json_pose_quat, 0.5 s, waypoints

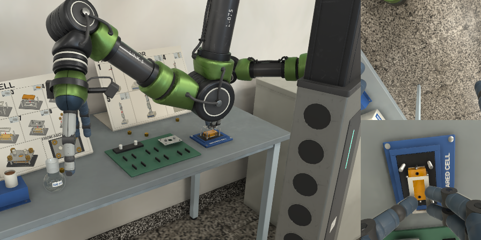R 356 -180 67, 1 6 -100, -95 32 1, 9, tips 0 -12 145, 12 13 146, -12 13 146. L 189 568 322, 0 0 -100, -67 74 0, 126, tips 0 75 145, 12 -74 147, -12 -74 147. Base. Camera -371 996 681, 54 -74 -40, -80 -60 2
{"right": {"position": [0.356, -0.180, 0.067], "rotation": [0.021, -0.581, 0.813, 0.022], "gripper": 0.009, "thumb": [0.000, -0.012, 0.145], "index": [0.012, 0.013, 0.146], "middle": [-0.012, 0.013, 0.146]}, "left": {"position": [0.189, 0.568, 0.322], "rotation": [0.001, -0.358, 0.934, 0.000], "gripper": 0.126, "thumb": [0.000, 0.075, 0.145], "index": [0.012, -0.074, 0.147], "middle": [-0.012, -0.074, 0.147]}, "base": [0.000, 0.000, 0.000]}

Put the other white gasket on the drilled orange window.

{"right": {"position": [0.356, -0.183, 0.056], "rotation": [0.024, -0.583, 0.812, 0.020], "gripper": 0.000, "thumb": [0.000, -0.005, 0.143], "index": [0.012, 0.009, 0.144], "middle": [-0.012, 0.009, 0.144]}, "left": {"position": [0.190, 0.568, 0.322]}}
